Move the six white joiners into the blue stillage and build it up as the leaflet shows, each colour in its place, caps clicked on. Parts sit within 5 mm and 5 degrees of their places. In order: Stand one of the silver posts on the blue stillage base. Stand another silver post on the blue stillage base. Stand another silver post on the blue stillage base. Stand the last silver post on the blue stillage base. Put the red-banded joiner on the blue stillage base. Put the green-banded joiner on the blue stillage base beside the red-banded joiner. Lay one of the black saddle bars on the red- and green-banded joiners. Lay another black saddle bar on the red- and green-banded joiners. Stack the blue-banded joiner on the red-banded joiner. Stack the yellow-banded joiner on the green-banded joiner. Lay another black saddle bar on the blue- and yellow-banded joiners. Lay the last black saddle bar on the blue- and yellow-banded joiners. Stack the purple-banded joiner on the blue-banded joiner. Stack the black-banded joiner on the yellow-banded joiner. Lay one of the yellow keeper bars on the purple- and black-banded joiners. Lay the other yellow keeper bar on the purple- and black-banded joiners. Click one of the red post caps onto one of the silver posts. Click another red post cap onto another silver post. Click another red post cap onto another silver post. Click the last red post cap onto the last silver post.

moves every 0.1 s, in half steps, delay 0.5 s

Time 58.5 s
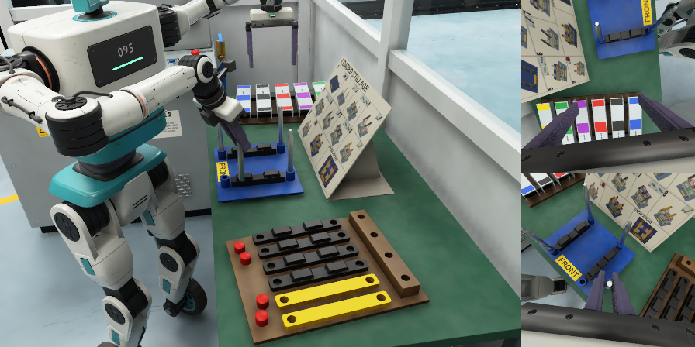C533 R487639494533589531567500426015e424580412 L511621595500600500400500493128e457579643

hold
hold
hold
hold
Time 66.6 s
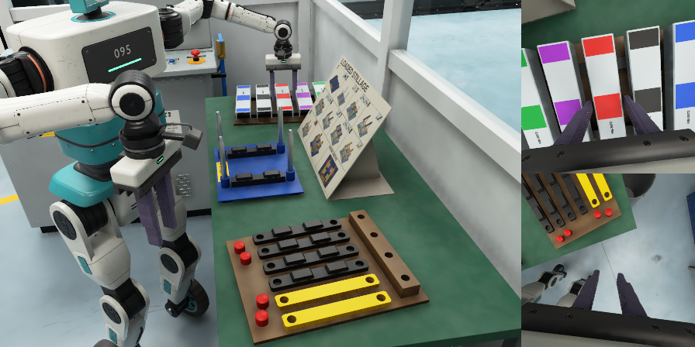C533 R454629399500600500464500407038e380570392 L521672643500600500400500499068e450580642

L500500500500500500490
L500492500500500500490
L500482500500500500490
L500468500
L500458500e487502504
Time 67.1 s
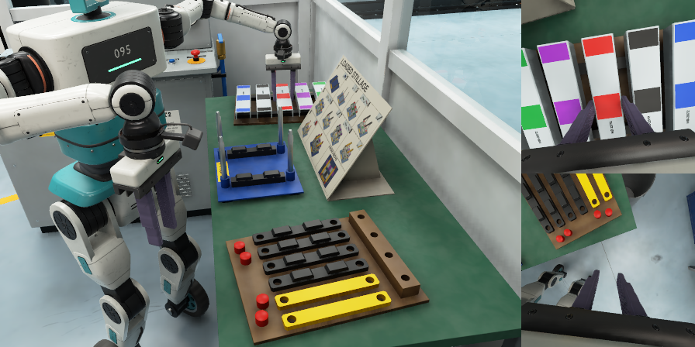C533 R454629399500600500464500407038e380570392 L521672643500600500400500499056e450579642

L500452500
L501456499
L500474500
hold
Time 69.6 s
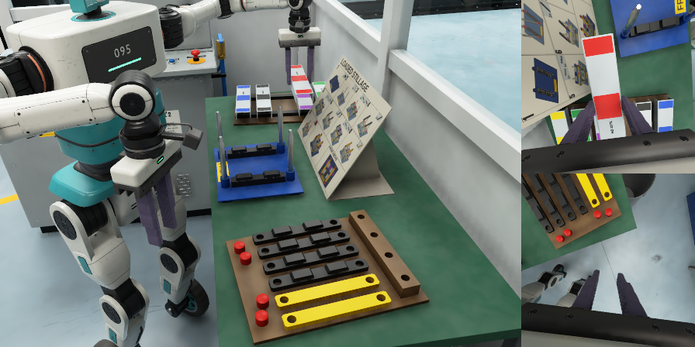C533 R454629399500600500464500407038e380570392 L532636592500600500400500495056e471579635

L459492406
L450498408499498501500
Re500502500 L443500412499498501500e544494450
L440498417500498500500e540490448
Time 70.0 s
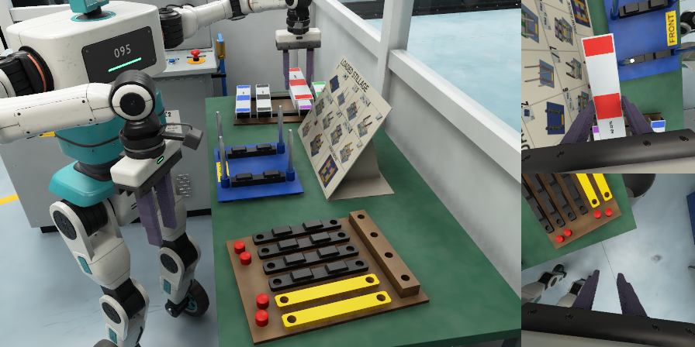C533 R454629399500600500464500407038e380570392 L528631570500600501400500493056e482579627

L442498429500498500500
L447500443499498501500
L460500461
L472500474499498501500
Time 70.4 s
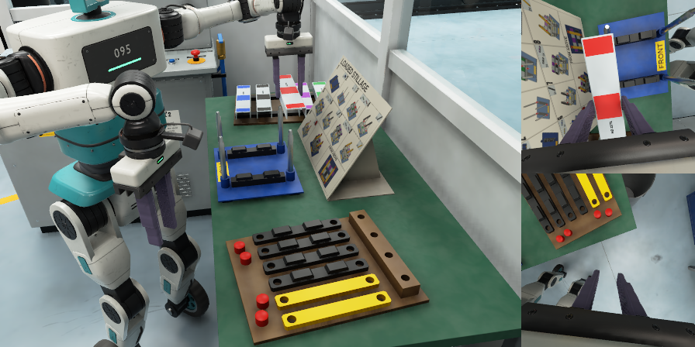C533 R454629399500600500464500407038e380570392 L519629549500600500400500491056e492579618

L485500486
hold
L500498500
hold
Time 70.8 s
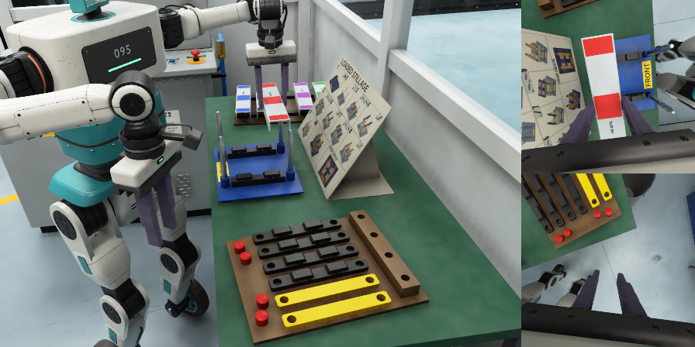C533 R454629399500600500464500407038e380570392 L507629534501600500401501489056e500578607

L500500500
L500512500
L500526500
L500542500
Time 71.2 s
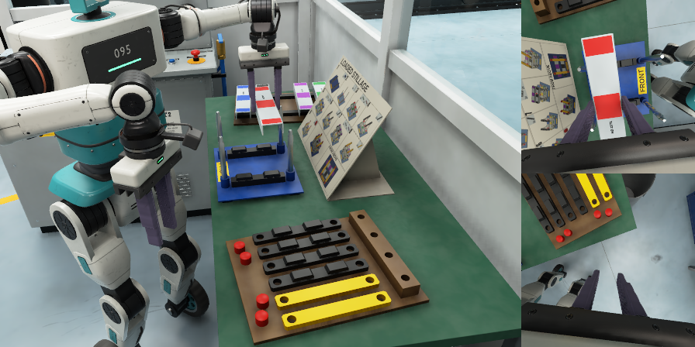C533 R454629399500600500464500407038e380570392 L503629530500600500401500488056e502578604

L500558500
L500574500
L500586500
L500590500
L500588500
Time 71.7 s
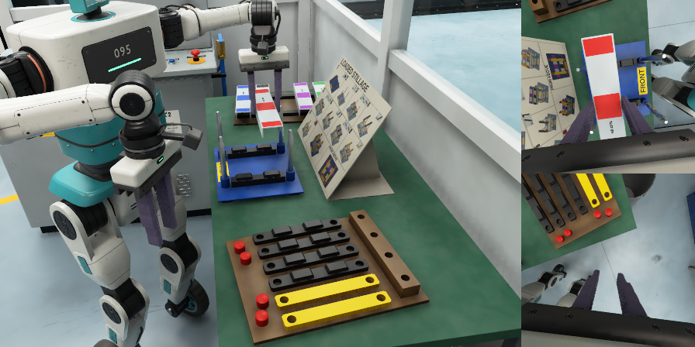C533 R454629399500600500464500407038e380570392 L503632530500600500401500488056e502579604

L500574500
L500554500e500510497
L499536501
L500522500
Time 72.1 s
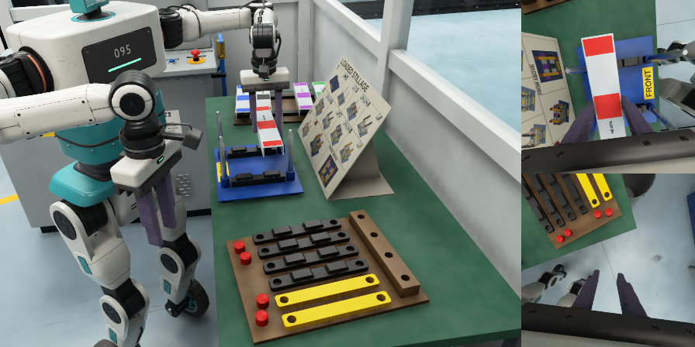C533 R454629399500600500464500407038e380570392 L503648530500600500401500488056e501584605

L500516500
L500510500
L500504500
hold
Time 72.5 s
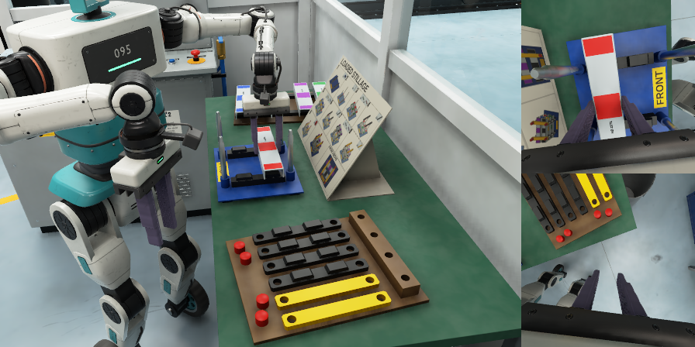C533 R454629399500600500464500407038e380570392 L503665530500600500401500488056e501588605

hold
L500502500500500500512
hold
hold
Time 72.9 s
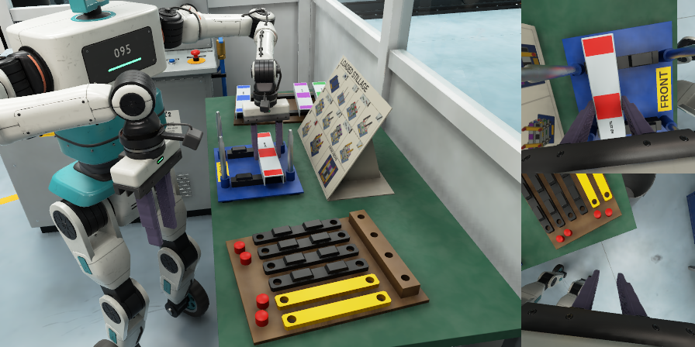C533 R454629399500600500464500407038e380570392 L503669530500600500401500488056e501589604

hold
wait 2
L500490500
L500470500
L505450503
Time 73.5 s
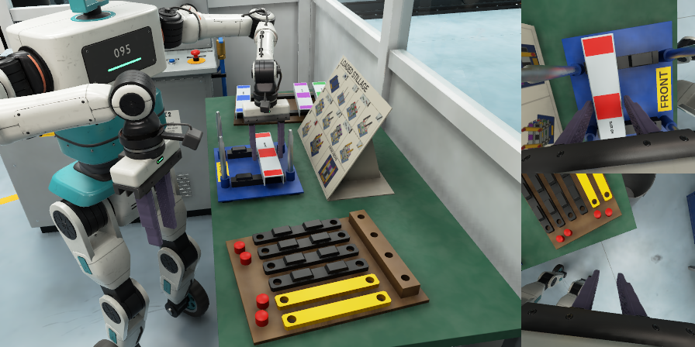C533 R454629399500600500464500407038e380570392 L503669530500600500401500488068e501589604

L516434509
L533424519
L551420530500502500500
L560420537
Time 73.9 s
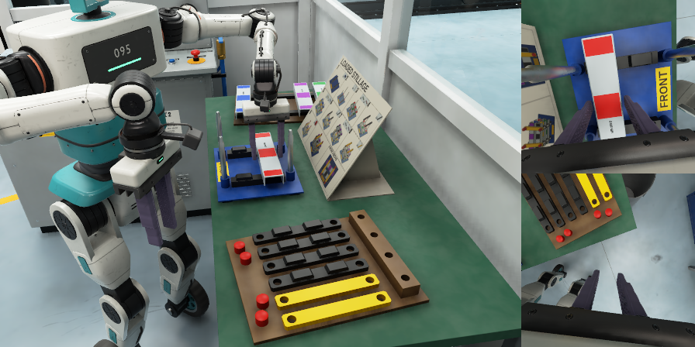C533 R454629399500600500464500407038e380570392 L503668530500600500401500488068e501589604

L563422540501502501500
L563424546
L562426552501502499500
L562434557501502499500
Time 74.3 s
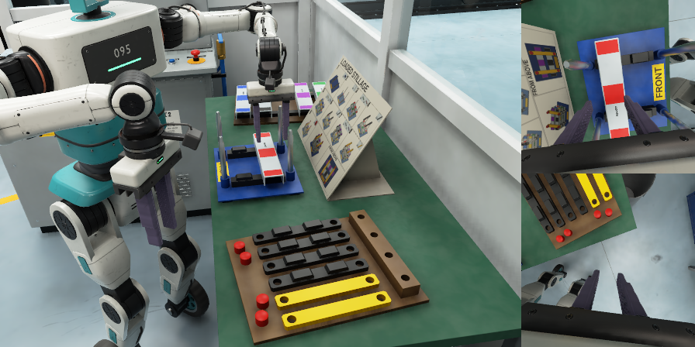C533 R454629399500600500464500407038e380570392 L508653533500600500401500488068e500585607

L564442563500502500500
L565446570500502500500
L562448576501502499500
L558448577
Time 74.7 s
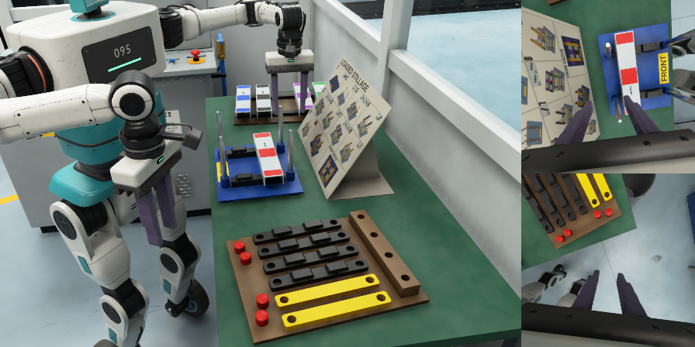C533 R454629399500600500464500407038e380570392 L522635543499600500401499490068e497581612

L553450581501502499500e493482504
L551454584501504499500e493482507
L547460589e494486505
L544474595503502497500e491486508
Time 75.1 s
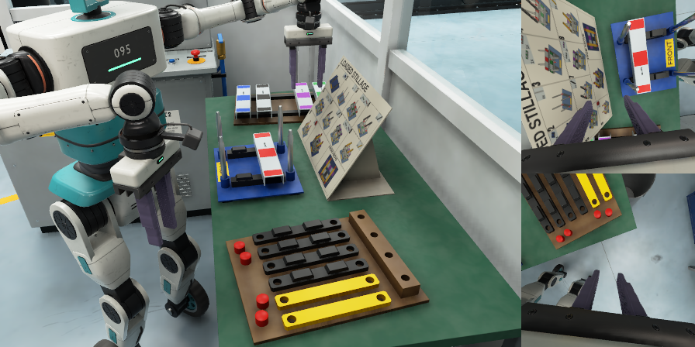C533 R454629399500600500464500407038e380570392 L536622557499600499400499492068e494578615

L544490600503502497500e488488511
L539502604
L535508605501502499500
L528526598
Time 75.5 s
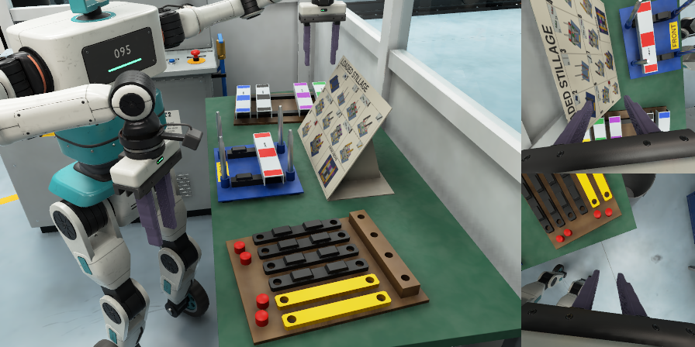C533 R454629399500600500464500407038e380570392 L547612575499600499400499494068e493575617

L521554586
L515576577504502499500
L511584573
L510584571
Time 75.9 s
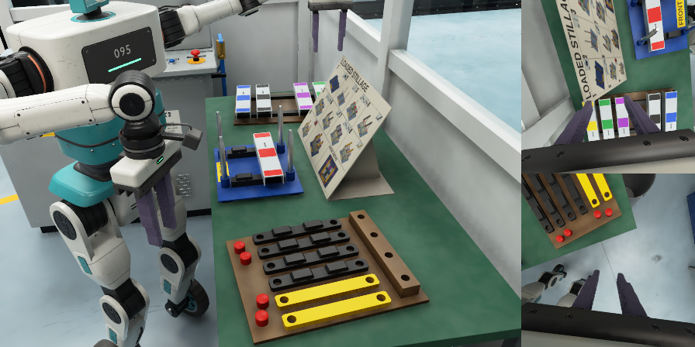C533 R454629399500600500464500407038e380570392 L555610597499600499400499496068e491573619

L507584571
L506584570500502497500
L502584571
L500578567
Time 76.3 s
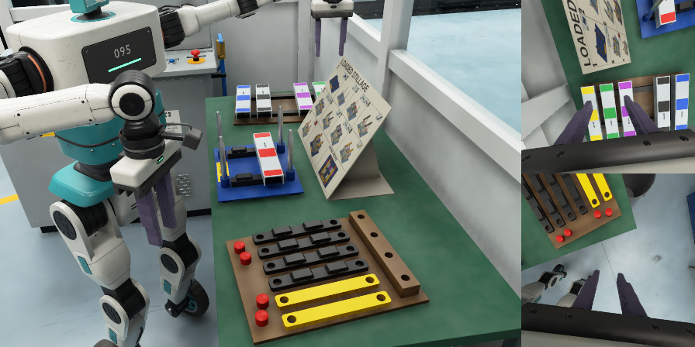C533 R454629399500600500464500407038e380570392 L559622615499600499400499497068e489576621

L500568557
L499552544501502499500
L500538533
L500522518
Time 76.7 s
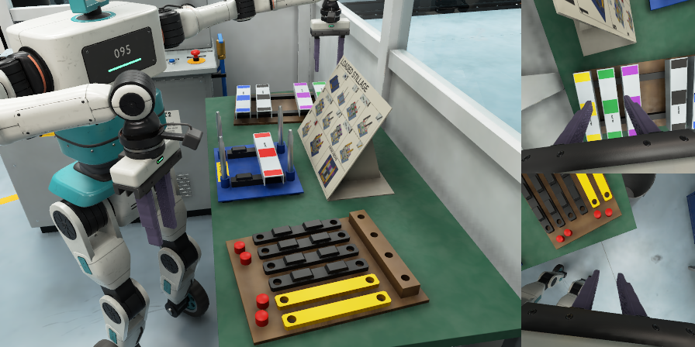C533 R454629399500600500464500407038e380570392 L561641631499600500400499498068e487579624

L500508508
hold
L500500500
hold
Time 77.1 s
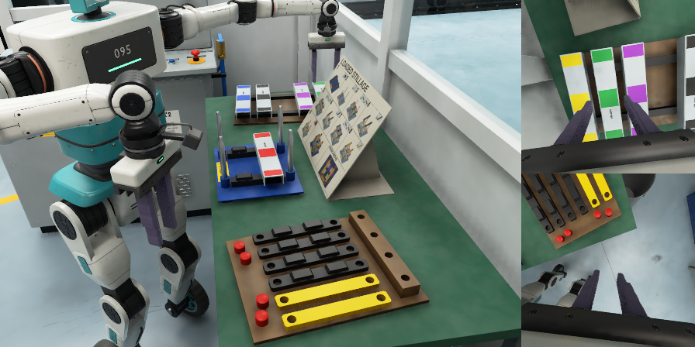C533 R454629399500600500464500407038e380570392 L560654642500600500400500499068e488581622

L501508499
L500520497
L500534497
L499548499
L500552500
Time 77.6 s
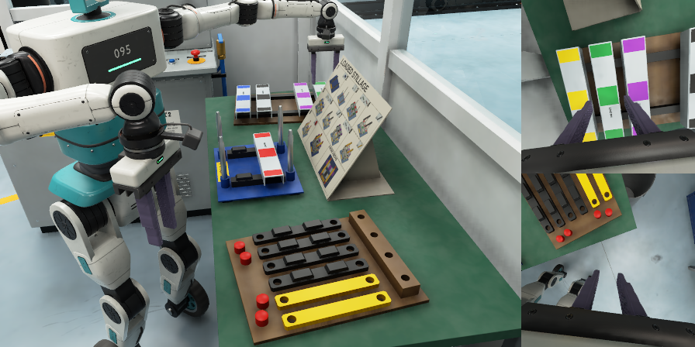C533 R454629399500600500464500407038e380570392 L560656644500600500400500499068e489582622

L500546500
L500532500
L500522500
L500512500
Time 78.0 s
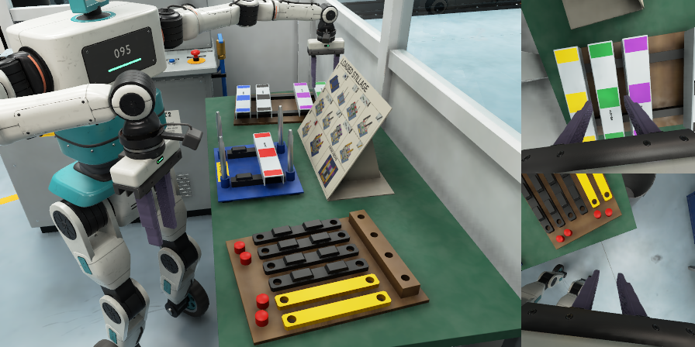C533 R454629399500600500464500407038e380570392 L560661643500600500400500499068e489583621

hold
hold
hold
L500500500500500500460
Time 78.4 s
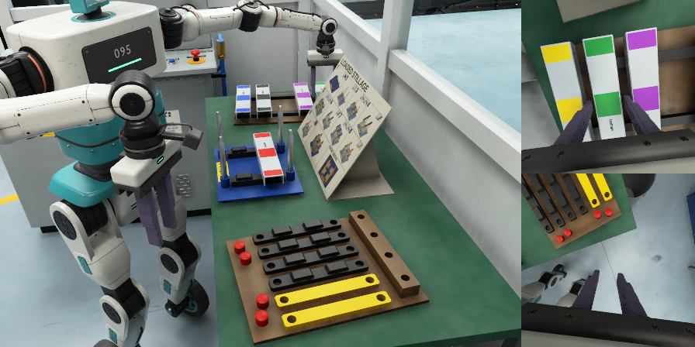C533 R454629399500600500464500407038e380570392 L560670643500600500400500499068e491586619

L500500500500500500460
L500500500500500500460
L500500500500500500460
L500500500500500500490
L500500500500500500490
